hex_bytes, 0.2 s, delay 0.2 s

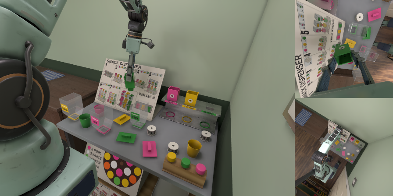R -77 256 712, -13 99 -2, -1 -2 -100, 55. Base. Camera 506, 2 48 88, 100 -5 0

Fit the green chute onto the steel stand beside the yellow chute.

AB57C374089680FADCAB4800800800
